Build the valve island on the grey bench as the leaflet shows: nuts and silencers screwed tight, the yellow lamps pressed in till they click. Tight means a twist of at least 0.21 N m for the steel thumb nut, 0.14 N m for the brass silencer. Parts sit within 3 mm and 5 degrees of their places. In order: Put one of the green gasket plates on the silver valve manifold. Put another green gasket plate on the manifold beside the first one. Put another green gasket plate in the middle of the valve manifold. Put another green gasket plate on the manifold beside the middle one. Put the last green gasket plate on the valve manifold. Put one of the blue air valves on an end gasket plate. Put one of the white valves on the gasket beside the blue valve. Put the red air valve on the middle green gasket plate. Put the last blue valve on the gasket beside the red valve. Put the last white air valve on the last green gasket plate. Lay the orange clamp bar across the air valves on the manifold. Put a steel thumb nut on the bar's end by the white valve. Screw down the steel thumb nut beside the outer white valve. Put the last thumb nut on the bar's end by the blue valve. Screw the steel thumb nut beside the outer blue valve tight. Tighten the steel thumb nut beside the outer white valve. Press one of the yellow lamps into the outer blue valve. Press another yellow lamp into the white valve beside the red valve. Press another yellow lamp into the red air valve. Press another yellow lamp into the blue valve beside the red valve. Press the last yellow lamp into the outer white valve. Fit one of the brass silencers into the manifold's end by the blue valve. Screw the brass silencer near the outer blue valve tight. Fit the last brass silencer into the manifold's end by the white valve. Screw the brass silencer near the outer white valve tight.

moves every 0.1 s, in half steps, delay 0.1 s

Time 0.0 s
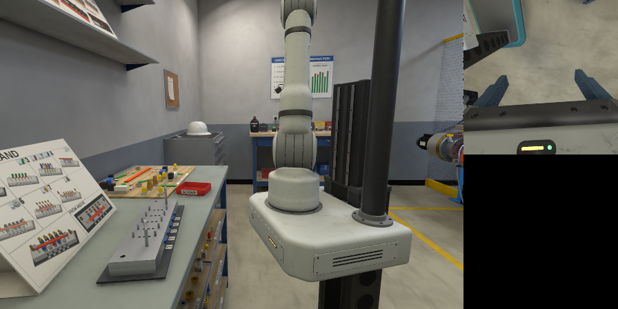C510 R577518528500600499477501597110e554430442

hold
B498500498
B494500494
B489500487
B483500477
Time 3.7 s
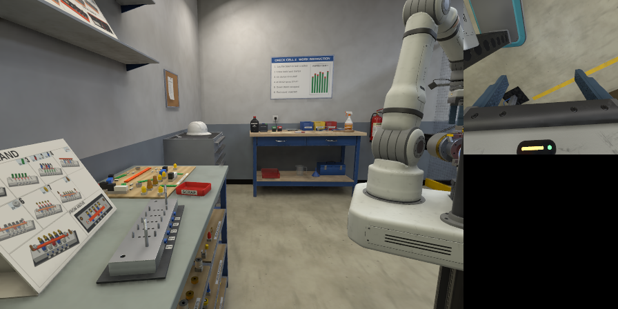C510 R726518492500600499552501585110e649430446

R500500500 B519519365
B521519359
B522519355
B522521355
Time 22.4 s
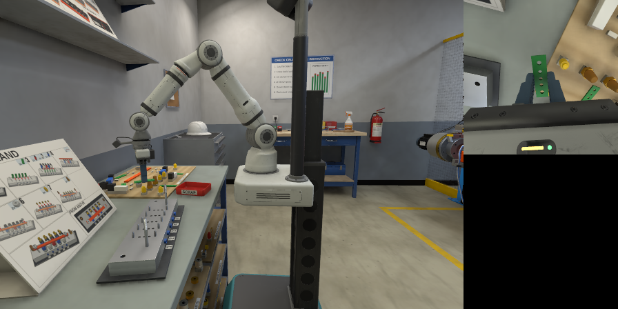C510 R418568479500600500460500592021e483446504

R535496397500510500500
R535496397500510500500
R535494397499510498500
R535494397497510500500
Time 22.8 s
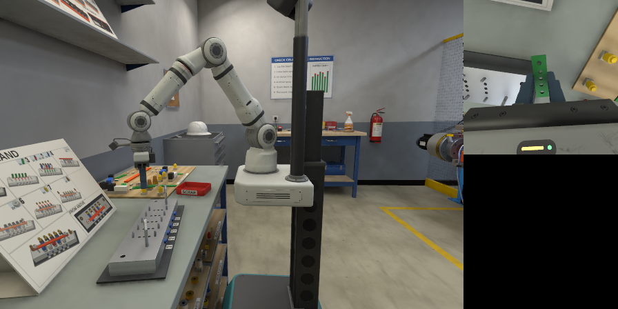C510 R426567457499600501468499595021e487447494

R534494396498512501500
R535494397500512500500
R535494397499510498500
R535494397499510498500
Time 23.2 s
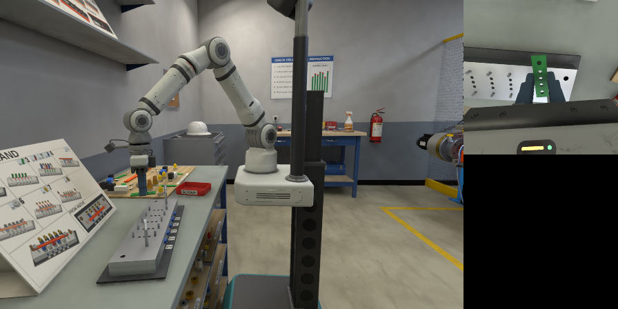C510 R433566437499600501475499597021e490450483

R535494397499510498500
R534496396498510501500
R535496397498510501500
R535500403499510498500
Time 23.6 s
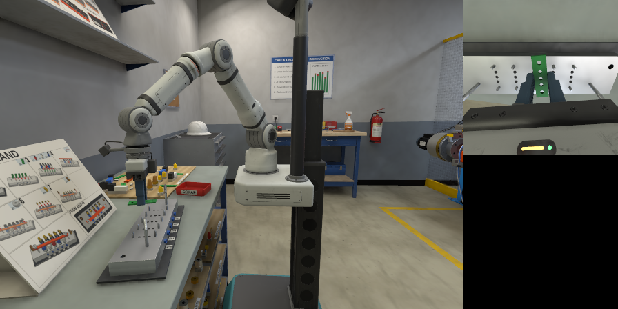C510 R441564412499600500483499599021e492455472

R530508413499508498500
R520520438500506500500
R511524467498504501500
R504516489
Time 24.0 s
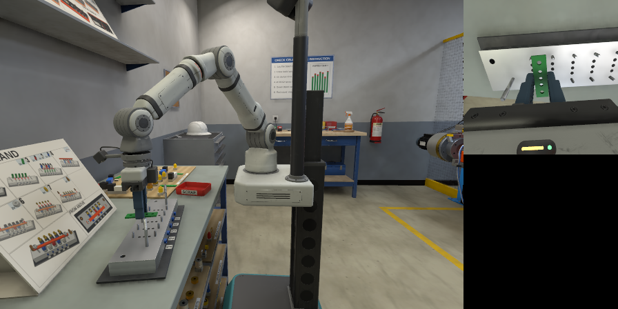C510 R448566394500600501490499599021e494462462

hold
hold
hold
R503510497
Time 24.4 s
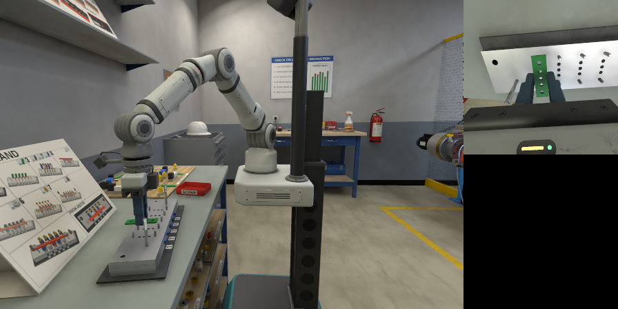C510 R448568392499600500491500600021e494464461

R506520492502502499500
R508524491
R505522493
R503520497
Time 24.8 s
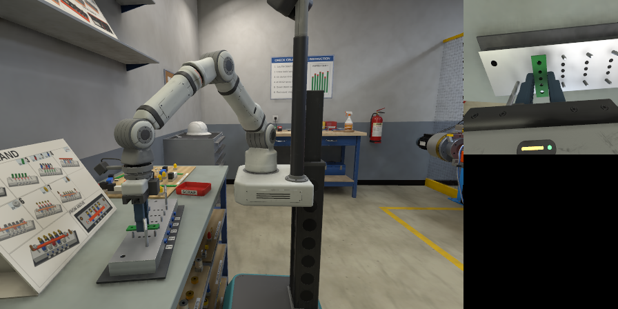C510 R449573391500600501491499600021e493466459

R500518500
R500518500
R500518500
R500512500
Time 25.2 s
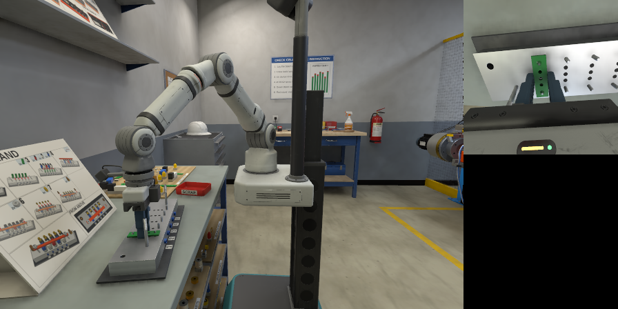C510 R450577391500600500491500600021e493468457

hold
R500502500
hold
R500502500500500500515
R500502500500500500509
hold
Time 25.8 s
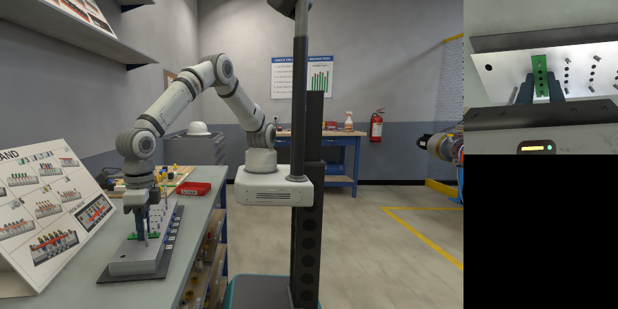C510 R450578391500600501491499600021e492468457

hold
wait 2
R498498501
R498476501
R500450503500500500505
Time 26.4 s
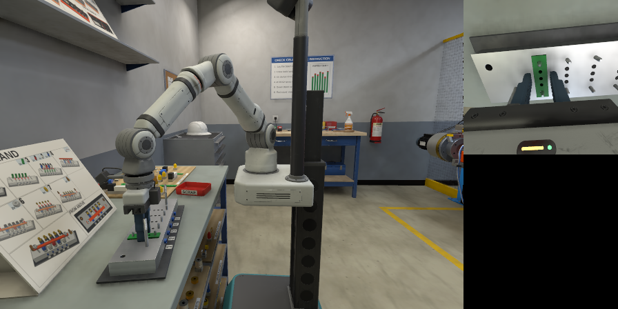C510 R450578391500600501491499600030e492468457

R499422517
R496408535500502500500
R493420562500504500500
R491444587500504500497
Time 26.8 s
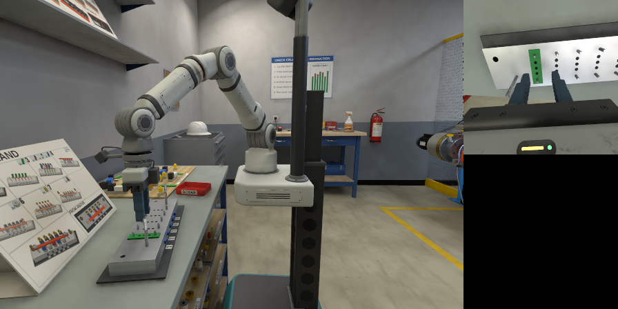C510 R449563394500600500492500600035e495460463

R489472603500506500500
R487492610502506499500
R487504610502506499500
R487510610500506500500
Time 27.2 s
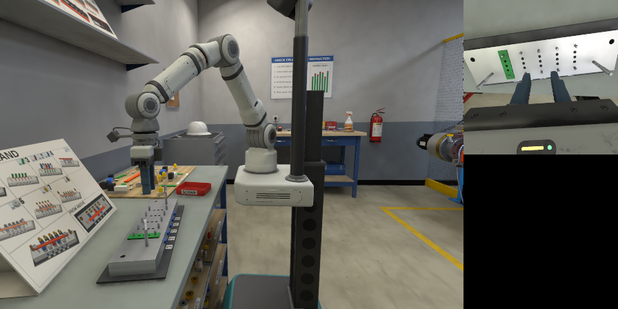C510 R446555415500600500496500600032e498448477

R487510610500506500500
R487510610503506500500
R487510610503506500500
R489510608
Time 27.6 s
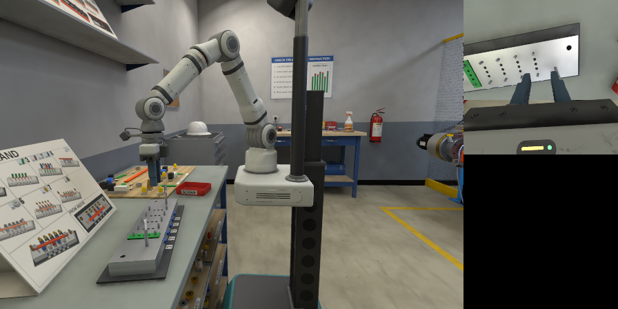C510 R443557439500600500500500600032e499442490

R489510608500504500500
R487510610500506500500
R487510610503508500500
R486510608503506500500
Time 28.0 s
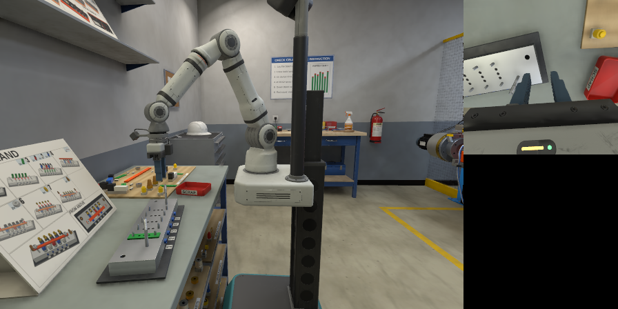C510 R440560463500600500504500600032e499438501

R486512608500506500500
R486510608500506500500
R487510610503506500500
R489510608503506500500
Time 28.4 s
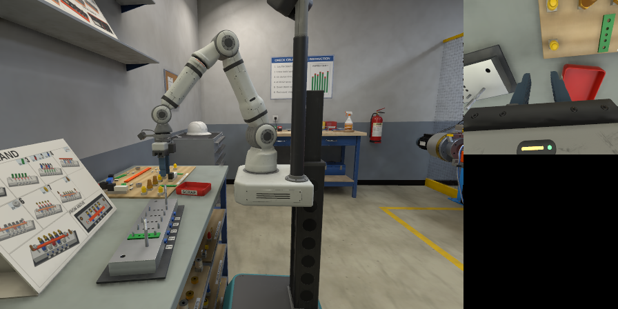C510 R437562486501600499509501600032e499437510

R486510608501506502500
R486510608501506502500
R486510608
R486510608502504499500
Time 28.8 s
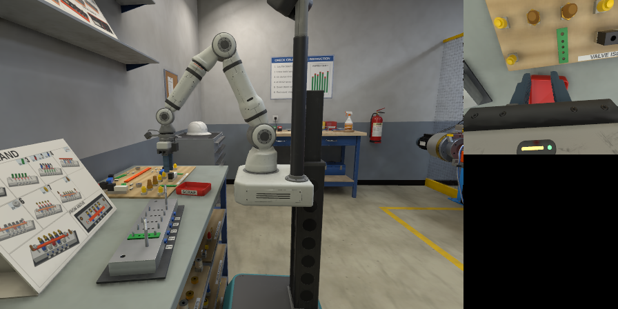C510 R434564510500600499513501599032e497436519

R484510610502506499500
R484512610503506500500
R484510610501506502500
R484510610501506502500
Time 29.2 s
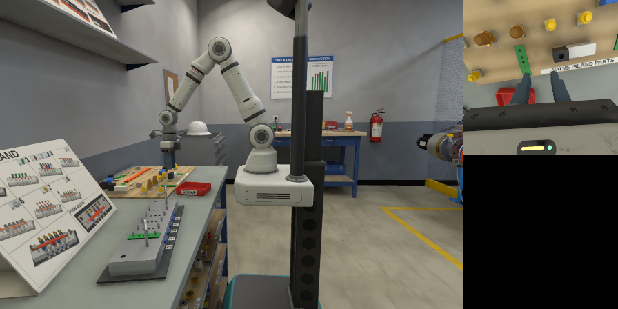C510 R431567534501600500517500599032e493438528

R486510611502506499500
R486510608502506499500
R485510604503506500500
R487510597503504500500
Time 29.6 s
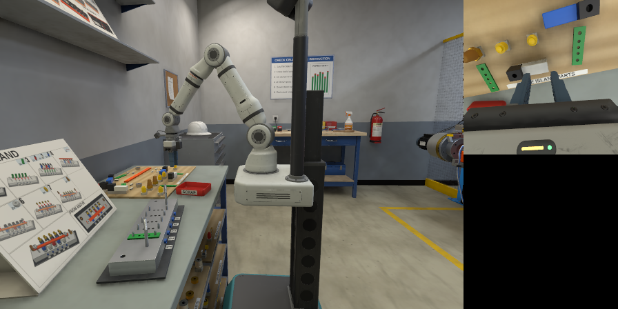C510 R428569557501600499521501598032e489441539

R490506573500504500500
R493504549
R496502525
R498500507503500500500
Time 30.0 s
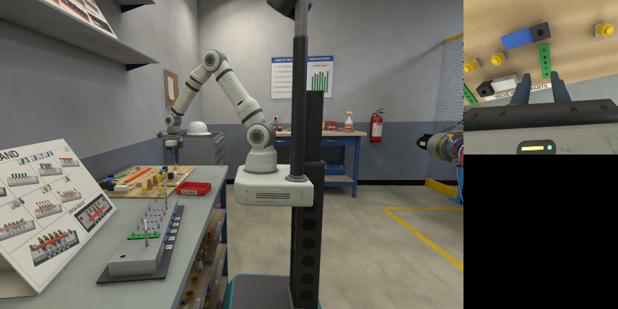C510 R426571574501600499524501597032e486445548

hold
hold
R500526503500498500500
R498552504500494500500
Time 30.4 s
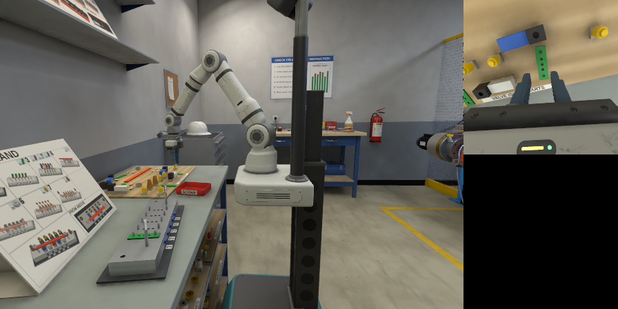C510 R426571574501600500524500597032e486445548

R498562504500494500500
R497556503500496500500
R500540500
R500524500
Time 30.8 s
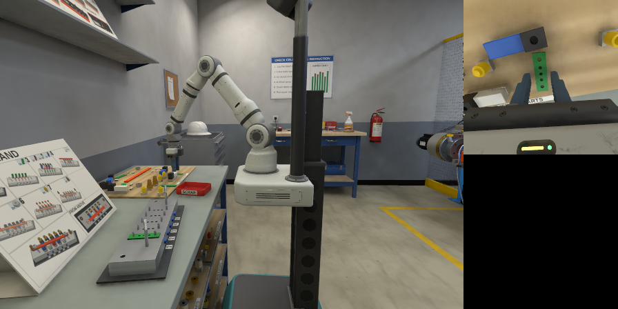C510 R426581575501600500521500598032e479451551

R500512500
hold
R500504500500498500500
R500504500500498500478
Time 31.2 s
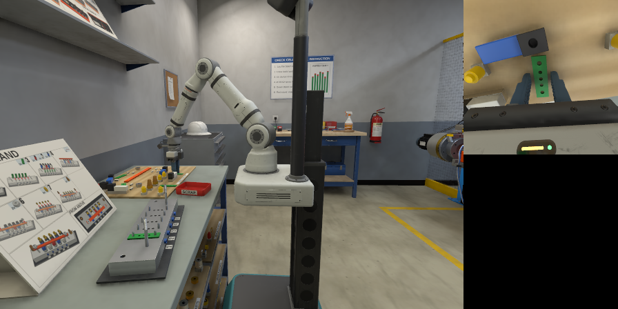C510 R425585575501600500520500598032e477452552

hold
hold
R500504500
R500502500
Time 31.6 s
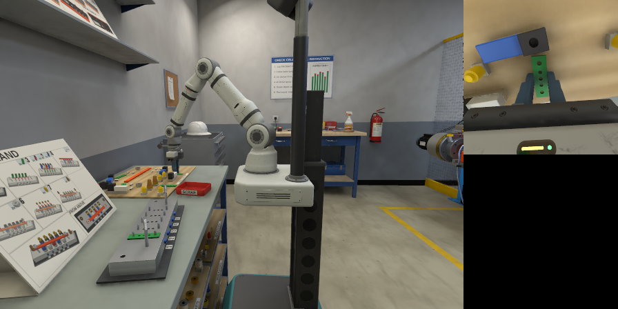C510 R426585575501600500520500598021e477452552

R500494500
R500484500
R501470502
R501462502
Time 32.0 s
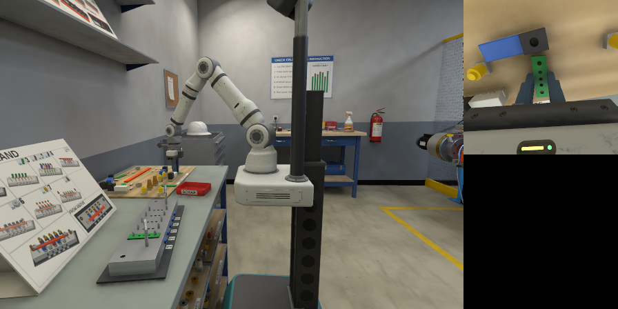C510 R425584575501600500520500598021e478452551

R500464500
R499470498
R499482498
hold
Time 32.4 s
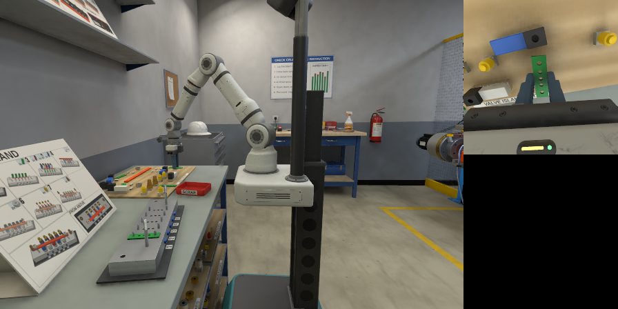C510 R425576575501600500520500598021e482448550

hold
hold
R503480482
R506464458
R510464427500496500500
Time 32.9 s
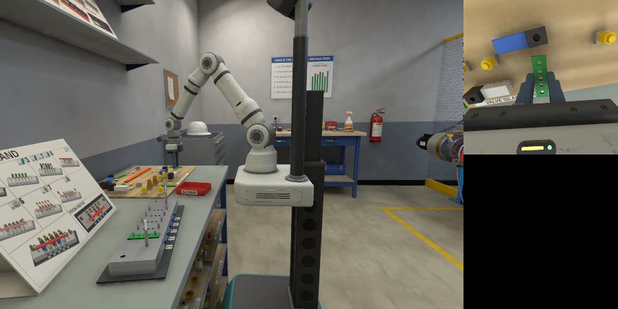C510 R426575574501600500520500598021e484447548

R515476405
R516482393500494500500
R516486390498494501500
R514486392497494500500
